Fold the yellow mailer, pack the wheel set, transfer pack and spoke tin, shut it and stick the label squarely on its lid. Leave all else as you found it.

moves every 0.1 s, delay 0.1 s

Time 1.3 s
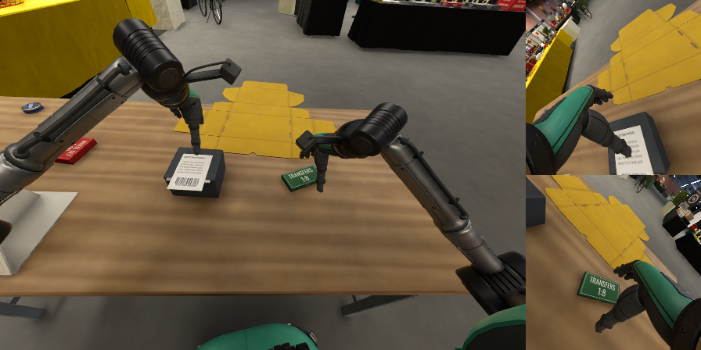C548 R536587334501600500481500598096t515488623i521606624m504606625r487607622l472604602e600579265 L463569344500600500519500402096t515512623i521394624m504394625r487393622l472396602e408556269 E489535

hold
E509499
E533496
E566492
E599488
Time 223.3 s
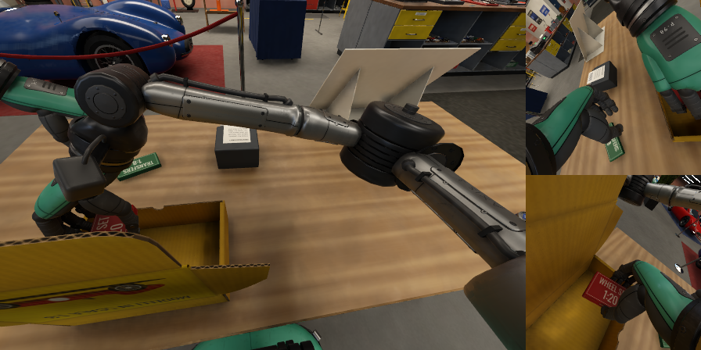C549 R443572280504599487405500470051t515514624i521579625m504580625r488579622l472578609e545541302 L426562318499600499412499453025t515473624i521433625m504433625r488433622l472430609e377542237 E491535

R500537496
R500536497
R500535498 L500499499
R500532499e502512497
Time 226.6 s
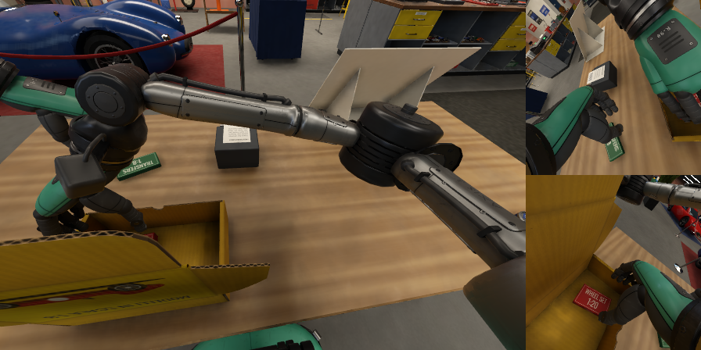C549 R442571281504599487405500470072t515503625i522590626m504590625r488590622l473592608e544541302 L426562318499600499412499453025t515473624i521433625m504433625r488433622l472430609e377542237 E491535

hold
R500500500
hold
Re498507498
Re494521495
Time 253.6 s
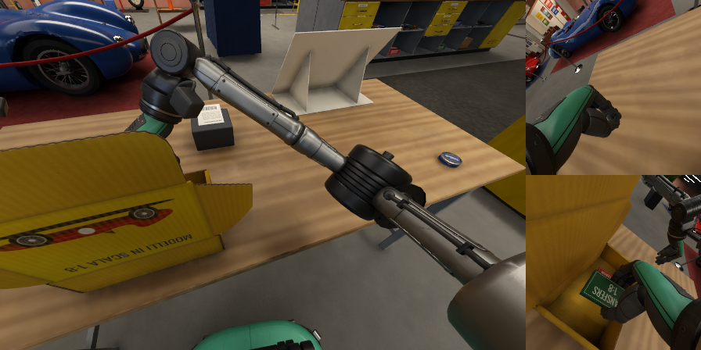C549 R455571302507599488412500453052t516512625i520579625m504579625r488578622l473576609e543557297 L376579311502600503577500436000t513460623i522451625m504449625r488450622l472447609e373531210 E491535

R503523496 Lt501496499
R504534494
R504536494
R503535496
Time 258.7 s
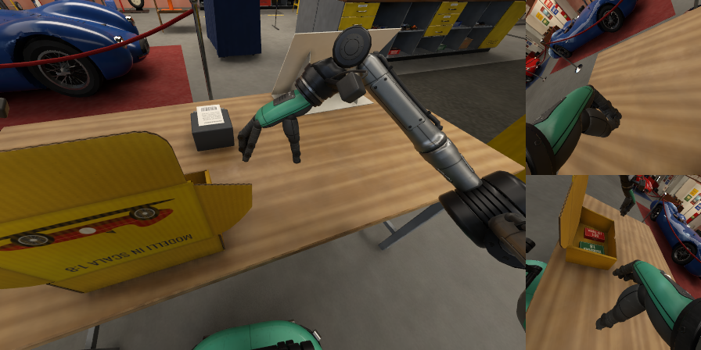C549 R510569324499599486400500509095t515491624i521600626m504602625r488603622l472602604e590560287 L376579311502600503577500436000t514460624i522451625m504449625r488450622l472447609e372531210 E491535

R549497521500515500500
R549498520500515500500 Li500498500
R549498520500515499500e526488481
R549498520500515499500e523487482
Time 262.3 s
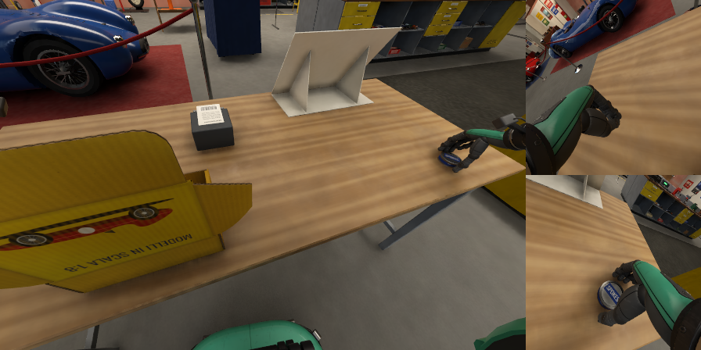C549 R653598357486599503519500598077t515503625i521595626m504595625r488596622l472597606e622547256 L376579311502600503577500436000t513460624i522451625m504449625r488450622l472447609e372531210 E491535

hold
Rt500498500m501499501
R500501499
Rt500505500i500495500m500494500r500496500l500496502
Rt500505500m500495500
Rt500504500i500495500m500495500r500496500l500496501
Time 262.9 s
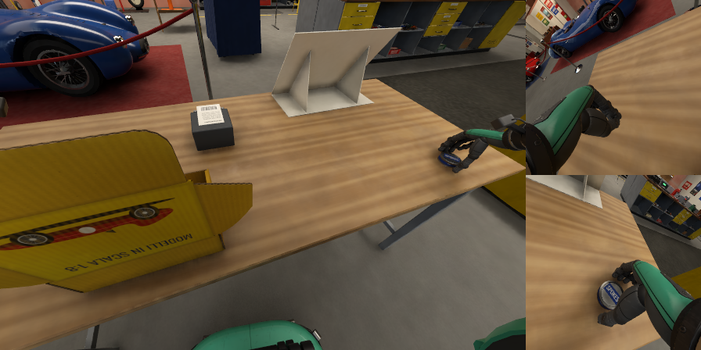C549 R653598358487599503519499598078t515501625i521593625m504594625r488594622l472595607e622547256 L376579311502600503577500436000t513460624i522451625m504449625r488450622l472447609e373531210 E491535

Rt500504500i500495500m500495500r500496500l500496501
Rt500504500i500495500r500496500l500493501
Rt500504500i501495500m500495500r500496500l500493501
Rt500504500i501495500m500495500r500496500l500494500
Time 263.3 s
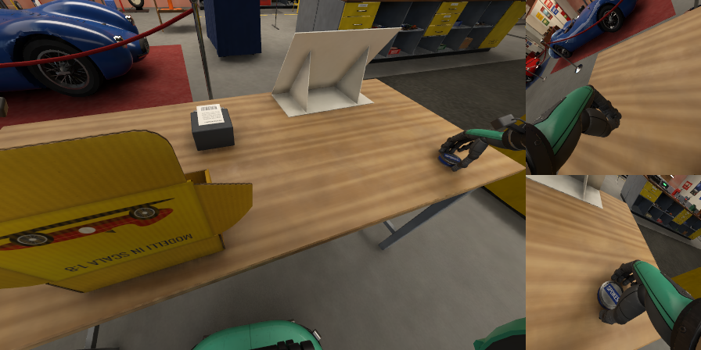C549 R653598358487599503519499598066t515506624i520586625m504590625r488589622l473588609e622547256 L376579311502600503577500436000t513460624i522451625m504449625r488450622l472447609e373531210 E491535

Rt500504500i500495500m500495501r500496500l500496500
Rt500504500i500495500m500495501r500496500l500496500
Rt500504500i500495500m500495500r500495500l500495500
Rt500499500i499500500m500495500r500495500 Lt500497499
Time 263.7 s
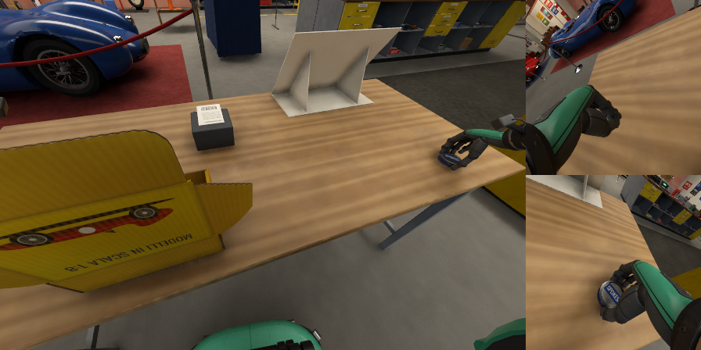C549 R653598358487599503519499598058t515511624i521580625m504587625r488584622l473580609e622547256 L376579311502600503577500436000t513460624i522451625m504449625r488450622l472447609e373531210 E491535

Ri500501500m500495500r500495500l500496500
Rm500495500r500495500l500495500
Rm500495500r500495500
Rm500495500r500494500l500496500
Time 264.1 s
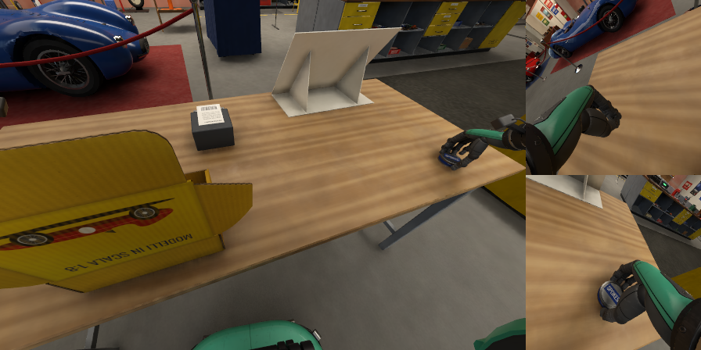C549 R653598358487599503519499598056t515510624i521580625m504582625r488577622l473575609e622547256 L376579311502600503577500436000t513460624i522451625m504449625r488450622l472447609e373531210 E491535

Rm500495500r500494500l500495500
Rr500494500l500495500
Rt500504500i500498500m499500500r500503500l500506500
Rt501513499i500494500m500499500
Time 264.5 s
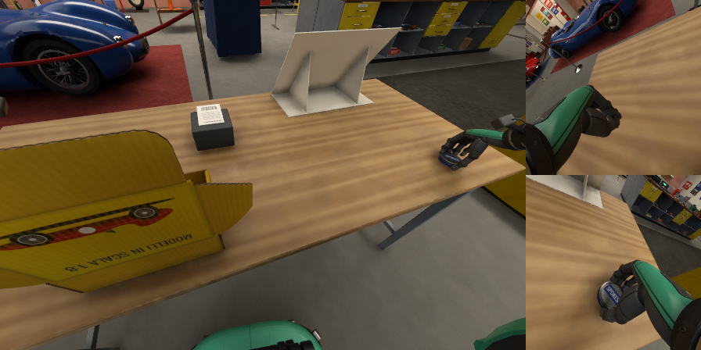C549 R653598358487599503519499598055t515509624i521580625m504579625r488570622l473568609e622547256 L376579311502600503577500436000t513460624i522451625m504449625r488450622l472447609e373531210 E491535

Rt501520498i500491499m500496500
Rt501521497i499490498m500494499
Rt501521497i499487498m500491499r500499500l499500500
R500499500r500497500l500498500 Lt501496499
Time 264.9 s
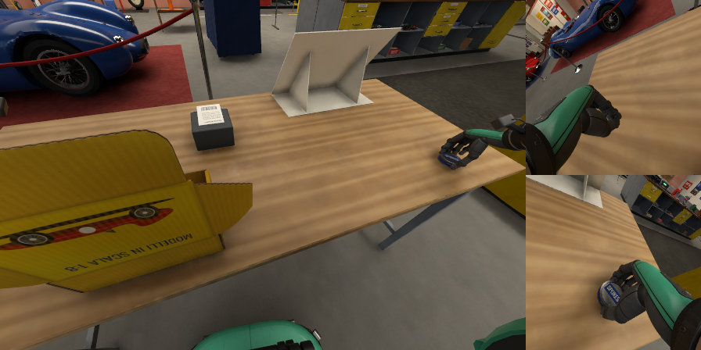C549 R653598357487599503519499598051t515513624i521579625m504579625r488575622l473576609e622547256 L376579311502600503577500436000t513460624i522451625m504449625r488450622l472447609e373531210 E491535

R500494500
R500484500
R500470500
R500462499
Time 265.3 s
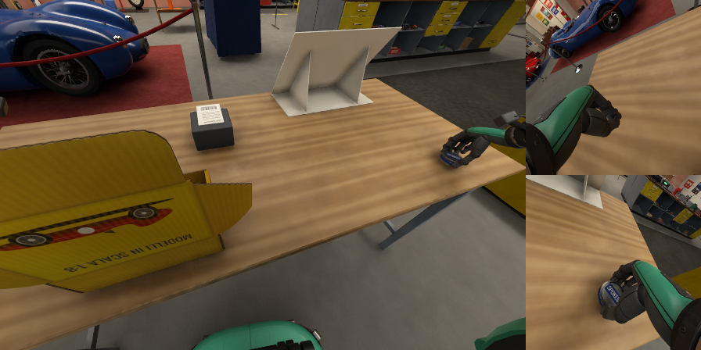C549 R653595357487599502519500598051t515513624i521578625m504579625r488572622l473574609e622546256 L376579311502600503577500436000t513459624i522451625m504449625r488450622l472447609e372530210 E491535

R500461499
R500471500
R500486500
Rt500521496
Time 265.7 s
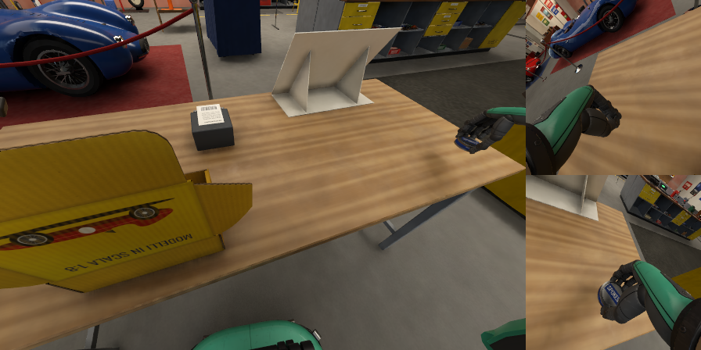C549 R653580357487599503519500598051t515513624i521578625m504579625r488572622l473574609e623542256 L376579311502600503577500436000t513459624i522451625m504449625r488450622l472447609e373531210 E491535

hold
hold
R479492497500493500500
R457486495500485500500
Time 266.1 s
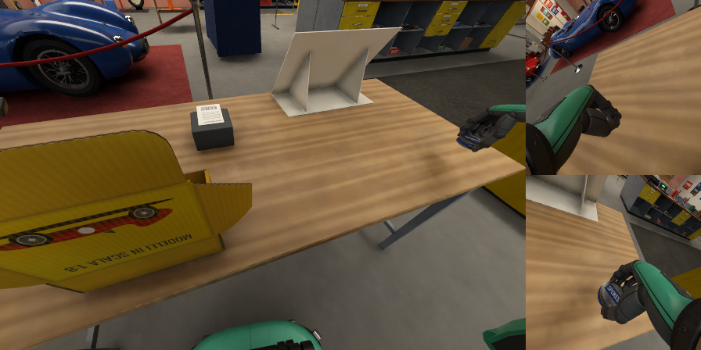C549 R653579357487599502519500598051t515513624i521578625m504579626r488572622l473574609e623541256 L376579311502600503577500436000t513459624i522451625m504449625r488450622l472447609e372531210 E491535

R448483493500482500500
R448483493500482501500
R448483493500481501500
R448484494500481501500
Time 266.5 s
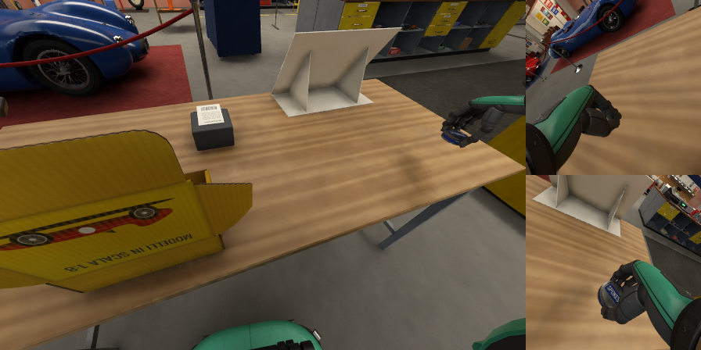C549 R630572355487599499491500600051t515513624i521578625m504579626r488572622l473574609e626534249 L376579311502600503577500436000t513459624i522451625m504449625r488450622l472447609e372531210 E491535

R448484494500482501500
R448483494500482501500e498506505
R448483493500481500500e496512511
R447483494500481500500e494515514
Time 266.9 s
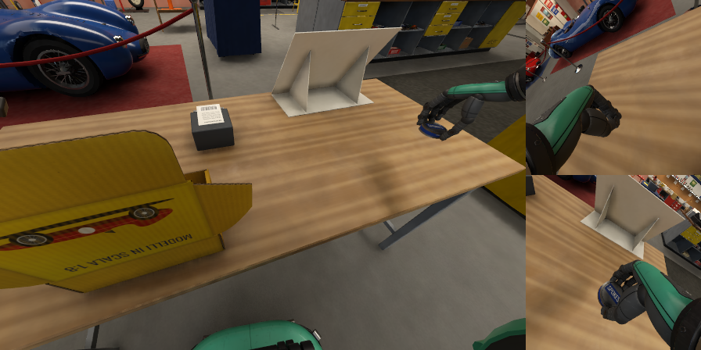C549 R610567352487599495468500595051t515513624i521578625m504579626r488572622l473574609e626535250 L376579311502600503577500436000t513459624i522451625m504449625r488450622l472447609e372531210 E491535

R447484494500482501500e491518520
R448483494500482501500e489518523
R448484493500482500500
R448484493500482500500
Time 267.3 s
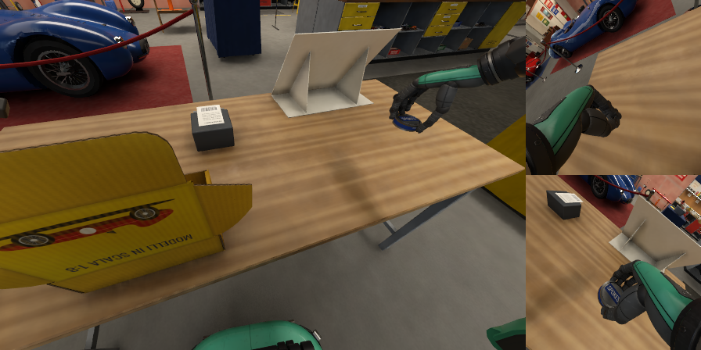C549 R585559349489599492440500580051t515513624i521578625m504579626r488572622l473574609e621543261 L376579311502600503577500436000t513459624i522451625m504449625r488450622l472447609e372531210 E491535

R448485492500482501500
R448489490499482500500
R448494488500483500500
R448498485500483501500
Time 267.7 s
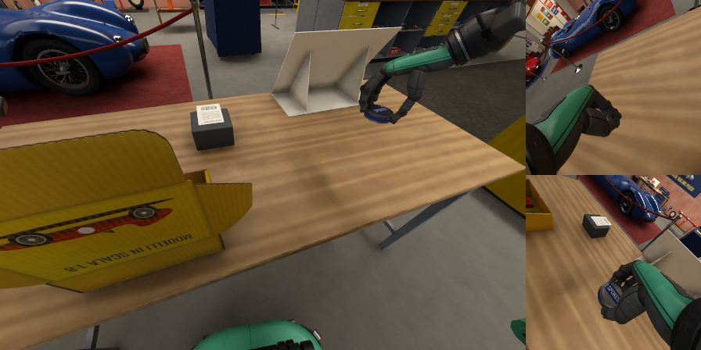C549 R565554346492599489423501564051t515513624i521578625m504579626r488572622l473574609e614547270 L376579311502600503577500436000t513459624i522451625m504449625r488450622l472447609e372530210 E491535

R449502482500484501500
R450505481500485500500
R451508480500485500500
R451508479499485501500
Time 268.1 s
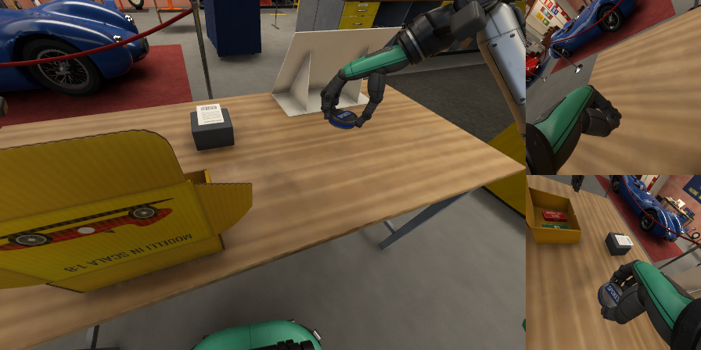C549 R540555337495599488409501541051t515513624i521578625m504579626r488572622l473574609e605552280 L376579311502600503577500436000t513459624i522451625m504449625r488450622l472447609e372530210 E491535

R451508479499485501500e479507515
R451509479500485500500
R451509479500485500500
R451509479500485501500 Lt500497499
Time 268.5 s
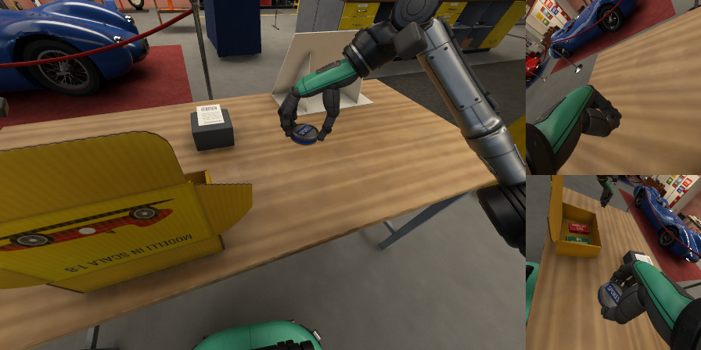C549 R521559330498599486402501522051t515513624i521578625m504579626r488572622l473574609e597555285 L376579311502600503577500436000t513459624i522451625m504449625r488450622l472447609e372531210 E491535

R451508480500485501500
R451509479500485500500
R451509478500485500500
R451509479500485501500
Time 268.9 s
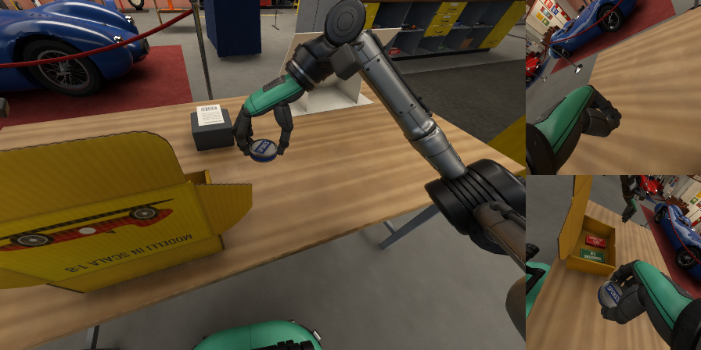C549 R500563321501599486400501499051t515513624i521578625m504579626r488572622l473574609e583558292 L376579311502600503577500436000t513460624i522451625m504449625r488450622l472447609e372531210 E491535

R451508479501485501500t500521497m501491497
R452508479501485500500
R452509479500486500500
R451509479500486501500
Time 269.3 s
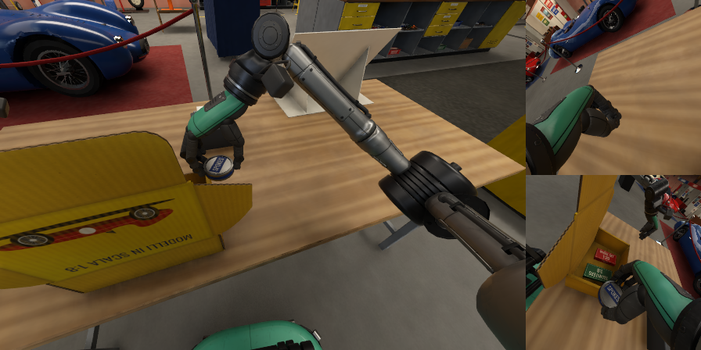C549 R479567312504599486403501476051t514513624i521578625m504579625r488572622l473574609e565559297 L376579311502600503577500436000t513460624i522451625m504449625r488450622l472447609e372531210 E491535

R451508479500485501500
R455508480500486501500
R472505487501492501500e475494500
R491501496501497500500
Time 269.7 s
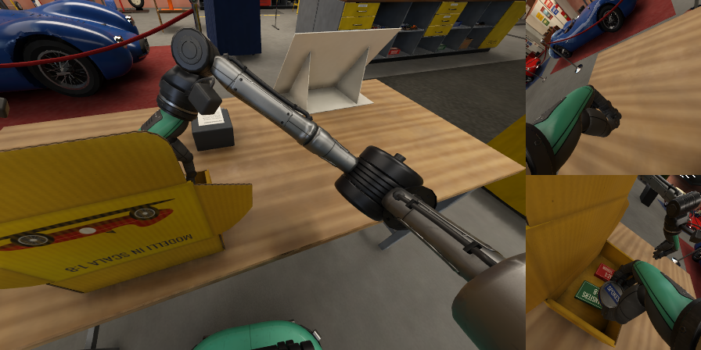C549 R456571302507599487411500454051t514513624i521578625m504579625r488572622l473574609e544557298 L376579311502600503577500436000t513460624i522451625m504449625r488450622l472447609e373531210 E491535

Lt501496499
hold
R501500500500501501500
hold
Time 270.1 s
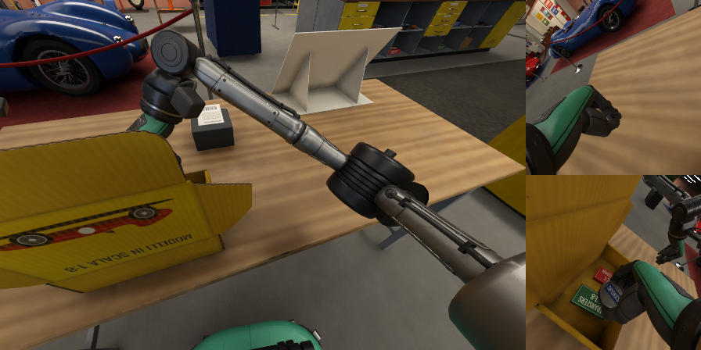C549 R455571302507599488412501453051t514513624i521578625m504579625r488572622l473574609e543556298 L376579311502600503577500436000t513459624i522451625m504449625r488450622l472447609e372531210 E491535

R501507498t502521497m500491498
R502520495
R502530494
R502532496
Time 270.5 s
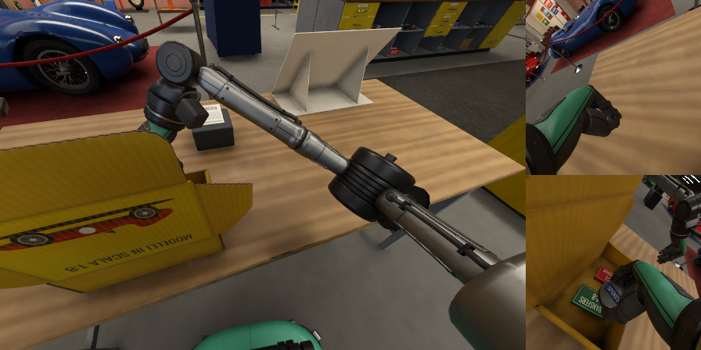C549 R456575301506599488412500453051t514513624i521578625m504579625r488572622l473574609e545559297 L376579311502600503577500436000t513459624i522451625m504449625r488450622l472447609e373531210 E491535

R501532497
R500531498
R501527499
R501518500
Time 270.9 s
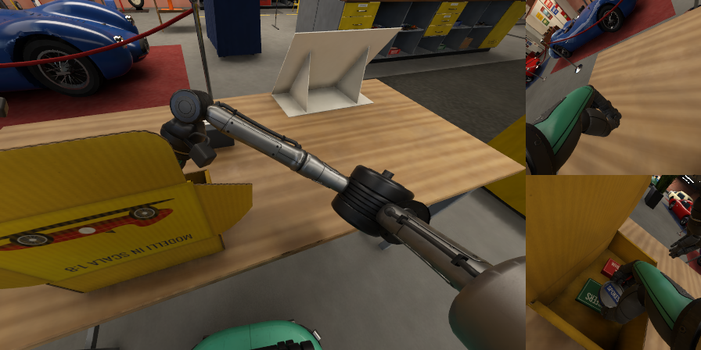C549 R456589299507599488412500453051t515513624i521578625m504579625r488572622l473574609e548566294 L376579311502600503577500436000t513459624i522451625m504449625r488450622l472447609e373531210 E491535

R500510500
hold
hold
hold
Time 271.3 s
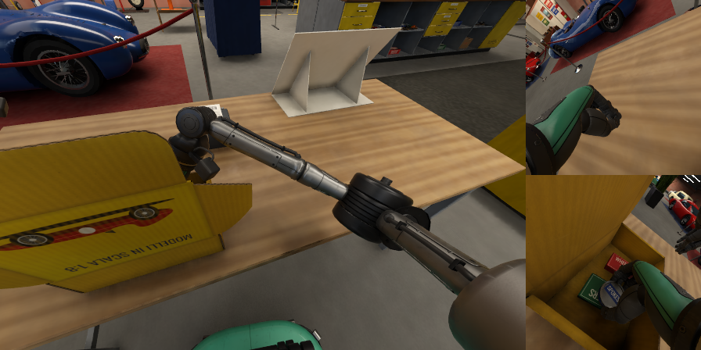C549 R456595300506599488412500453051t515512624i521578625m504578625r488572622l473574609e548568293 L376579311502600503577500436000t513459624i522451625m504449625r488450622l472447609e372531210 E491535

Rt501511499i500494499m500496499
Rt500501500i500500501m500499500
Rt500499500i500501500m500501500r500501500l500501500
Rt500499500i500502500m500502500r500502500l500502500
Rt500499500m500502500r500503500l500503500
Rt500498500i500503500m500503500r500504500l500504500
Rt500493500i500508500m500508500r500513500l500512500
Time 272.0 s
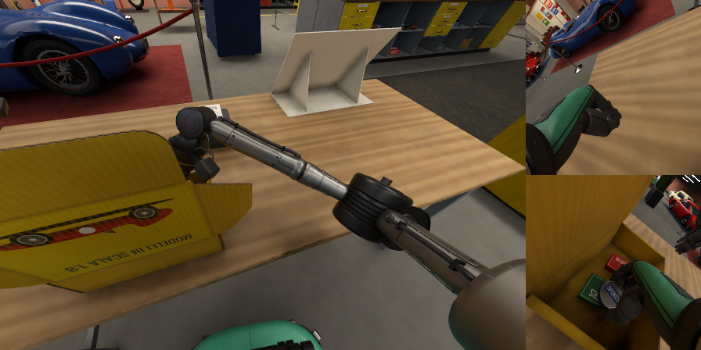C549 R456595300506599488412500453056t515510624i521580625m504581625r488574622l473577609e548568293 L376579311502600503577500436000t513459624i522451625m504449625r488450622l472447609e372531210 E491535

Rt500492500i500510500m500509500r500517500l500515499
Rt500495500
Lt501497499
hold
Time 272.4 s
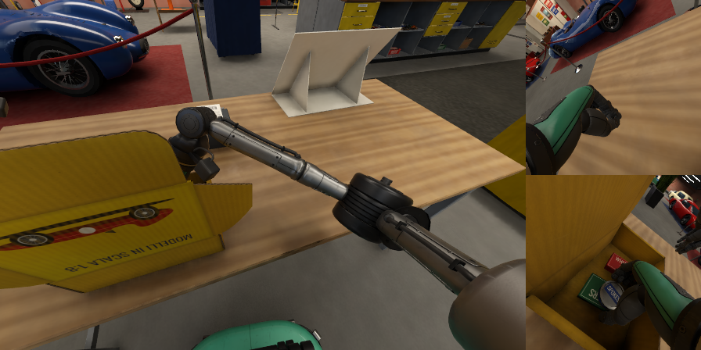C549 R456595299507599488412500453073t515503624i521590626m504590625r488591622l473592608e548568293 L376579311502600503577500436000t513459624i522451625m504449625r488450622l472447609e373531210 E491535

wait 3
R500498500
R500494500
R500483500
R500467500
